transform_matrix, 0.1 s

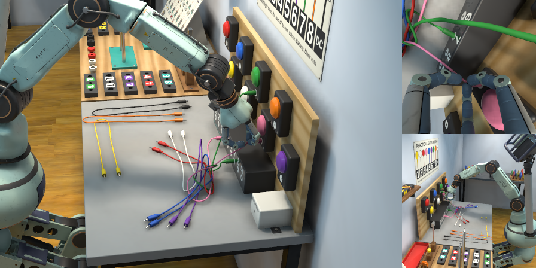R 630 -164 129, 47 0 -88, 88 1 47, 10, tips 0 -23 133, 8 0 137, -8 0 136. Base. Camera 202 -1495 988, 18 84 -52, 98 -19 4
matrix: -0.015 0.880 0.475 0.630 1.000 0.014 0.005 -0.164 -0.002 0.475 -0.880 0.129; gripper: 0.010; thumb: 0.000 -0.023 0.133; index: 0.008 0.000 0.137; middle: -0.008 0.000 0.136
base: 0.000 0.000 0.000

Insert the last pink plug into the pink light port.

matrix: -0.014 0.879 0.476 0.629 1.000 0.013 0.005 -0.165 -0.002 0.476 -0.880 0.130; gripper: 0.029; index: 0.023 0.013 0.131; middle: -0.022 0.013 0.131
